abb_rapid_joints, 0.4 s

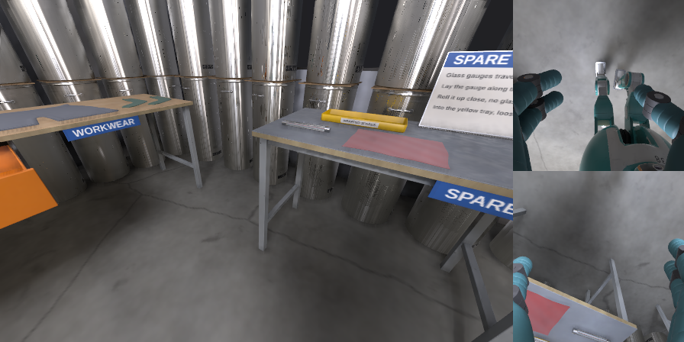R joints 157 51 -141 102 -32 64 128, 418 -152 1131, -1 0 -100, 0 100 0, 126, tips 0 -75 146, 12 74 147, -12 74 147. L joints 154 52 -137 101 -35 66 -49, 425 146 1136, 0 -1 -100, 0 -100 1, 69, tips 0 44 145, 12 -43 146, -12 -43 146. Torso joints 481. Base. Head 0 30. Camera 197 0 1060, 87 0 -50, 0 -100 0
T_ROB_R: MoveAbsJ [156.9,50.7,-140.9,102.2,-31.7,64.3,128.2], vmax, fine, tool0;
T_ROB_R: g_MoveTo 126.1;
T_ROB_R: Set_thumb [0.0,-74.9,145.6];
T_ROB_R: Set_index [11.5,73.7,146.7];
T_ROB_R: Set_middle [-11.5,73.7,146.7];
T_ROB_L: MoveAbsJ [154.4,52.3,-136.5,100.8,-34.9,66.2,-49.3], vmax, fine, tool0;
T_ROB_L: g_MoveTo 69.4;
T_ROB_L: Set_thumb [0.0,43.8,145.4];
T_ROB_L: Set_index [11.5,-42.7,146.3];
T_ROB_L: Set_middle [-11.5,-42.8,146.5];
Set_torso [480.5];
Set_base [0.0,0.0,0.0];
Set_head [0.1,29.9];

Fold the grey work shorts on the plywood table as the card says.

T_ROB_R: MoveAbsJ [156.7,50.6,-140.9,102.0,-31.6,64.3,128.1], vmax, fine, tool0;
T_ROB_R: Set_middle [-11.5,73.6,146.8];
T_ROB_L: MoveAbsJ [154.3,52.2,-136.5,100.6,-34.9,66.3,-49.4], vmax, fine, tool0;
T_ROB_L: g_MoveTo 70.1;
T_ROB_L: Set_thumb [0.0,44.1,145.4];
T_ROB_L: Set_index [11.5,-42.3,146.3];
T_ROB_L: Set_middle [-11.5,-42.4,146.4];
Set_base [105.5,-12.6,6.5];
